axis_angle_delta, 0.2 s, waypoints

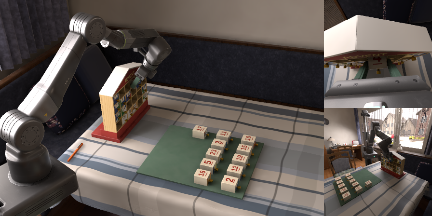R 687 96 217, -20 54 -82, 94 34 0, 53. Base. Camera -463 -1225 1134, 60 61 -52, 69 -72 -5

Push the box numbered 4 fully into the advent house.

position: 0.4 -1.1 -0.1
base: 0.0 0.0 0.0
